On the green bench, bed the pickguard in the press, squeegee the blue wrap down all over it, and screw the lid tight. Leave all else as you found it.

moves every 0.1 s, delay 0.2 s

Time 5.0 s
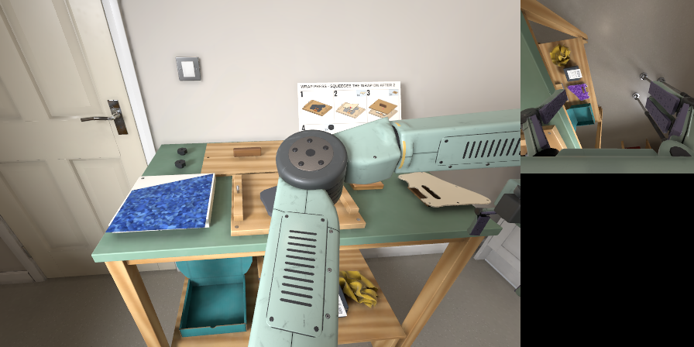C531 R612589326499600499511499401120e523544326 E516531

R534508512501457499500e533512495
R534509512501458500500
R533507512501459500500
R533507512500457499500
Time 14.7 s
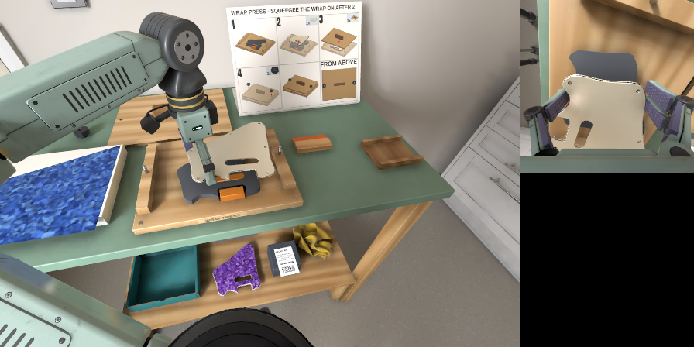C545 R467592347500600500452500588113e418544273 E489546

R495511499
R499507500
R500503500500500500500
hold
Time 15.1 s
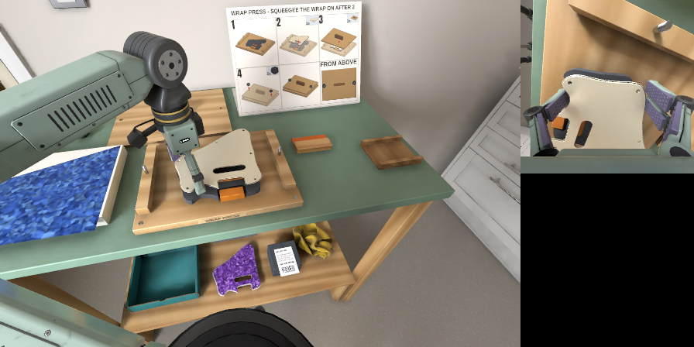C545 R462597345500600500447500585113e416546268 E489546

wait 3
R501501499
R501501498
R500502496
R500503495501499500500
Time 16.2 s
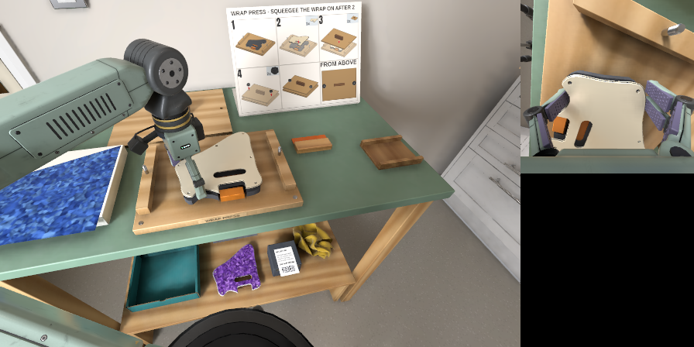C545 R462598343500600501446500584113e415547266 E489546

R500510497
hold
hold
hold
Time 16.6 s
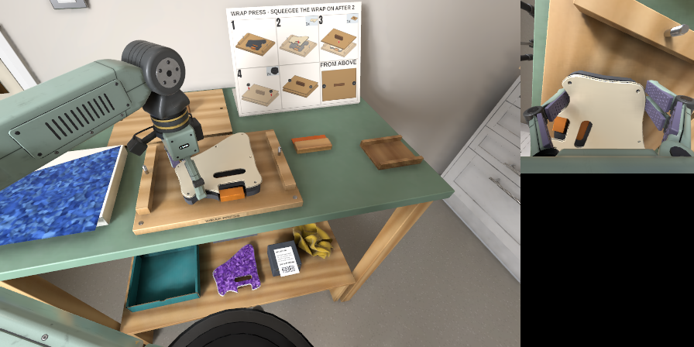C545 R462599343502600499445502584113e415547267 E489546

hold
R500508497
R500507497
R500504497
R500501497
R500500498
R500497500
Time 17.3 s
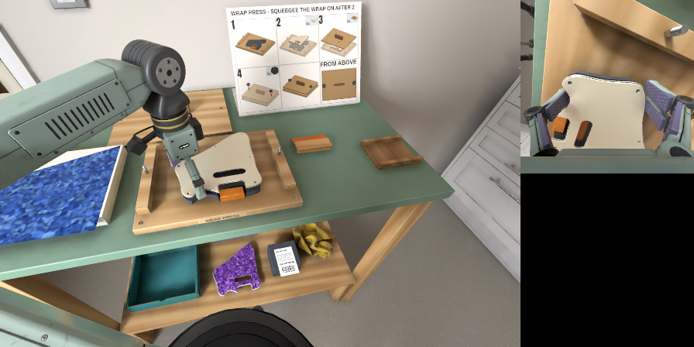C545 R462599343502600499445501584113e415547266 E489546

R500497500
hold
hold
hold
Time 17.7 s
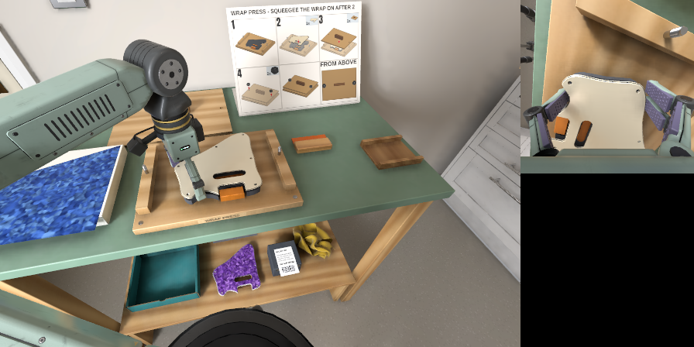C545 R462598343500600501446499584113e415546265 E489546

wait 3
R500501500500501499500
R500502500
R500503500
R500504500
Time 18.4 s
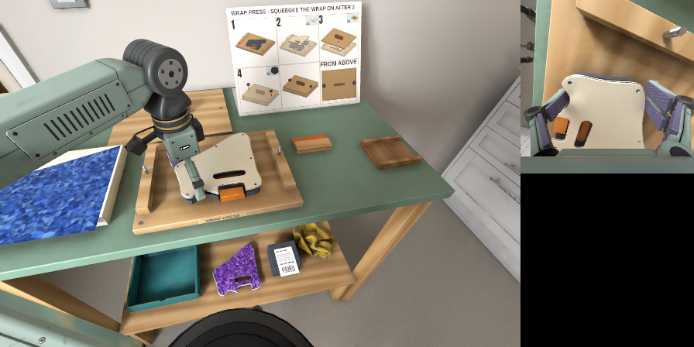C545 R462598343500600500447500585113e415547265 E489546

R500504500
R500504500
R500504500
hold
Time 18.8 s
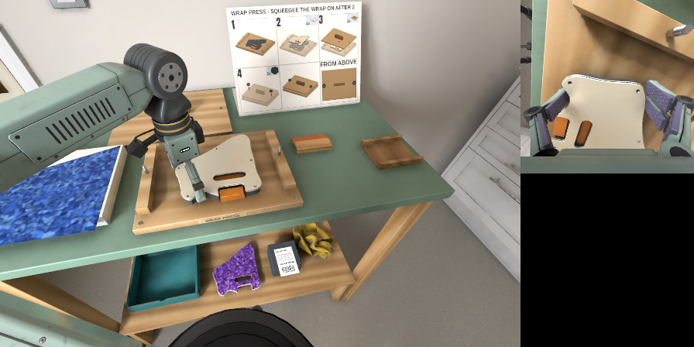C545 R462600343500600500447500585113e415547265 E489546

hold
hold
hold
R500500500500500500510
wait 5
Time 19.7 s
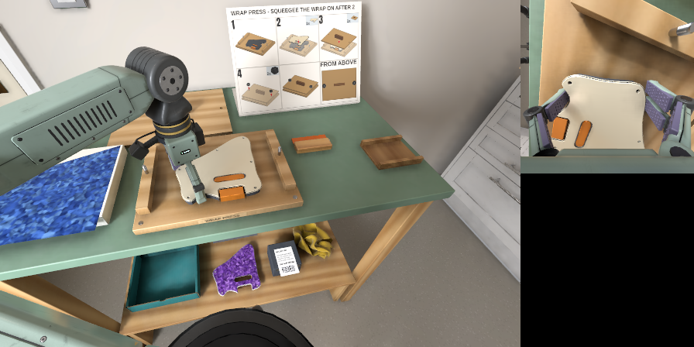C545 R462601343500600500447500585113e415548266 E489546

hold
hold
R500498500
R500492500
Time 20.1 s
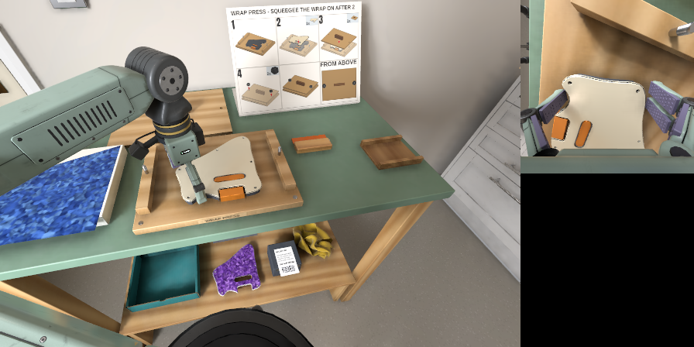C545 R462601343500600500447500585120e415548266 E489546

R497483500501500500497
R490474500503501501500e500495491
R479468499506502501490
R466466499509503502500
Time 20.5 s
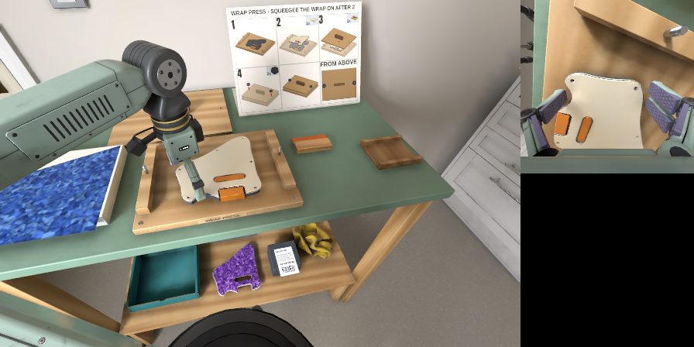C545 R461597343500600501447500585119e415546265 E489546

R455466499512504503486
R448467500514504504500
R446473499515505504485
R444479497515505504500
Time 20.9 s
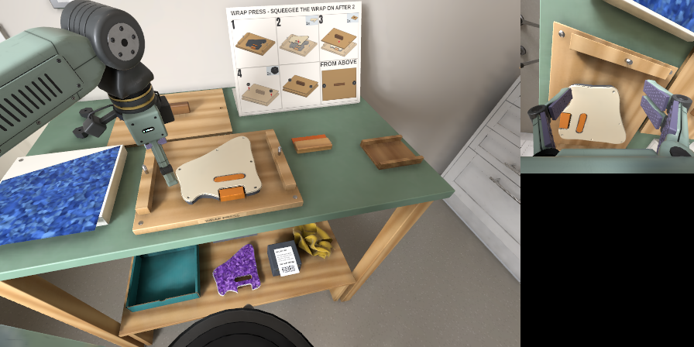C545 R448583342498599514451487586106e414545254 E489546

R441488494515504505485e494528463
R441497493515504505500
R438504491515504505484
R439508490515504506500
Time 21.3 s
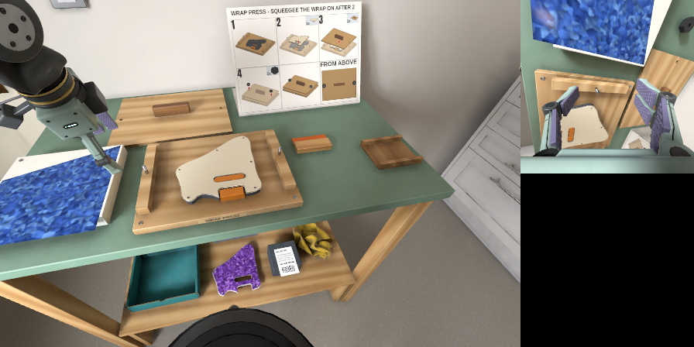C545 R424574341494593535458466584088e412553238 E489546

R438510490515504506486
R438510490515504506500
R439510490515504506484
R439510490516503507500
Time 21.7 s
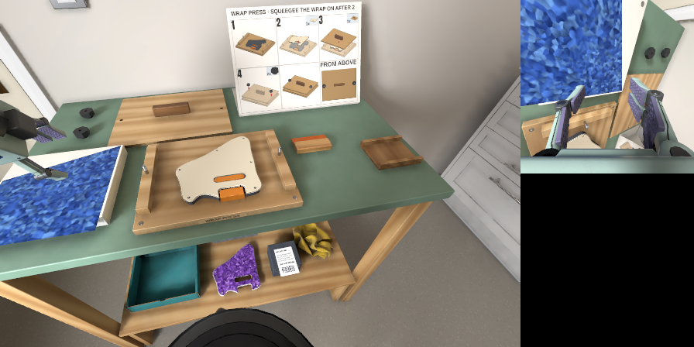C545 R398577337490583555467445577069e412570224 E489546

R440509490515503507485
R439509490515503507500
R439509491515502507485
R438510490515502507500
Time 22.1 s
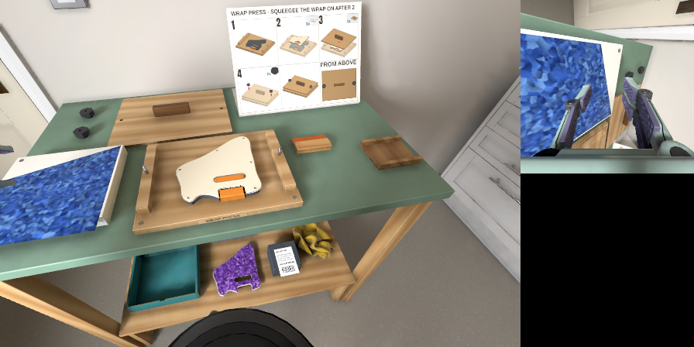C545 R369581331487566574478425562046e414590218 E489546

R441509491514502507487
R447508492513502507500
R456506494511501506493
R471504496508500504500
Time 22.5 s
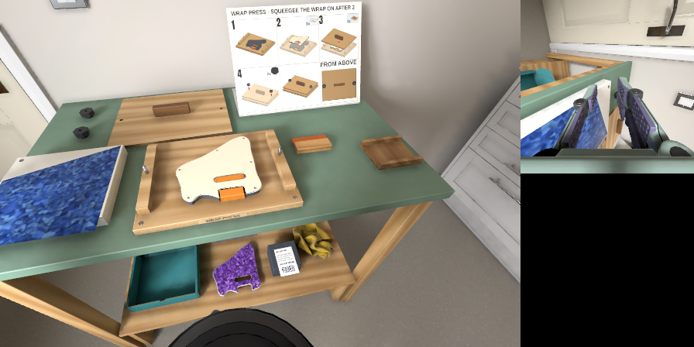C545 R346585327484549585487413548031e415598221 E489546

R485501499
R494500501502500501500
R499499501
hold
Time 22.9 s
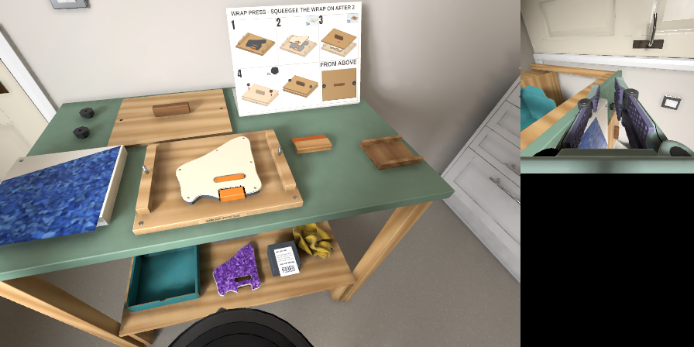C545 R332587325483538591493408538024e414600227 E489546

hold
B499499500
B495495500
B490488500
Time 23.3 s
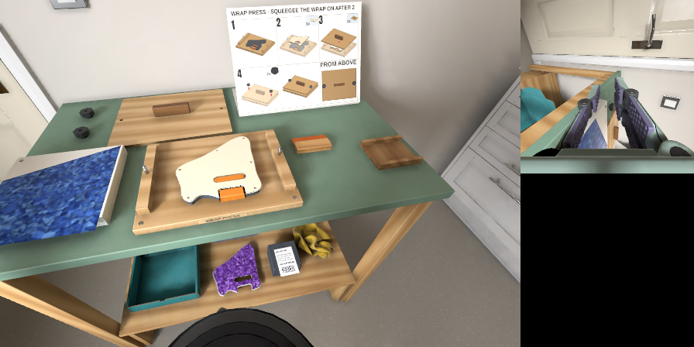C545 R332587325483537591493407537024e414601227 E489546

B485482500
B481476500
B477471500
B473466500
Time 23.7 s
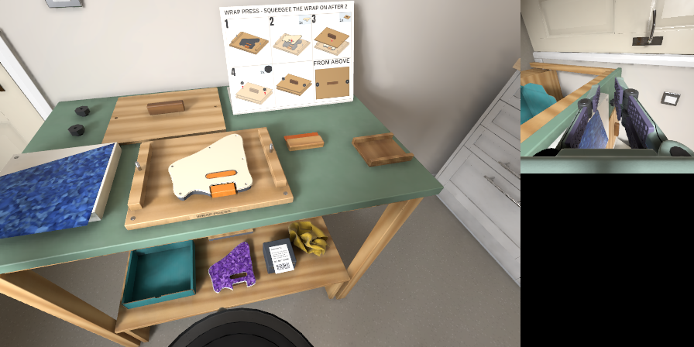C545 R332587325483537591493407537024e414601227 E489546

B470463500
B468461500
B467459500
B466458500
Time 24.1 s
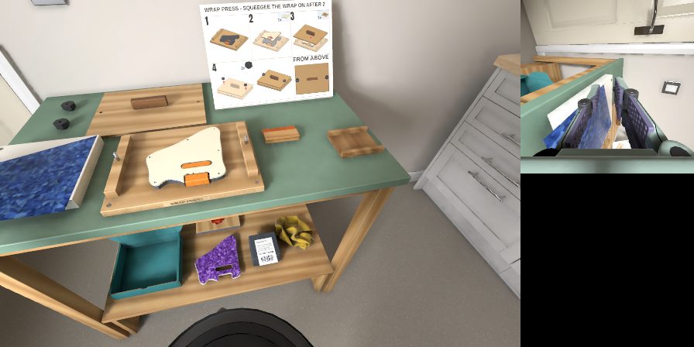C545 R332587325483537591493407537024e411601228 E489546

B466458500
B467459500
B469462500
B471465500
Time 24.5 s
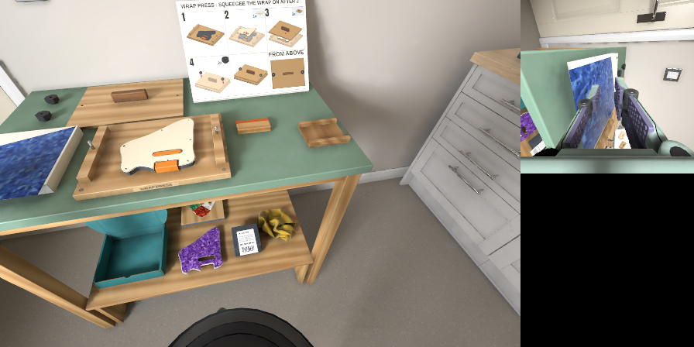C545 R332587325483537591493407537024e411601228 E489546

B475469500
B479473500
B483479499
B487485499
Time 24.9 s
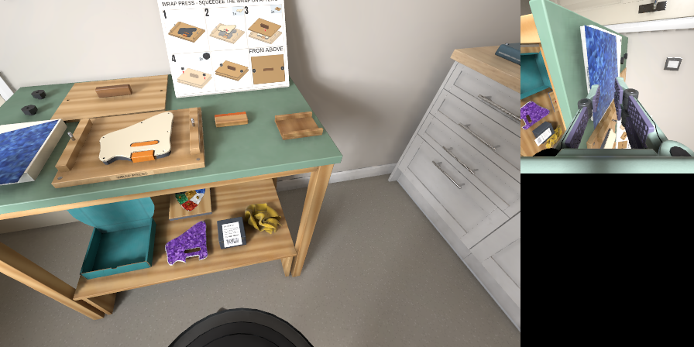C545 R332586325483537591493407537024e412601228 E489546

B492491500
hold
hold
hold
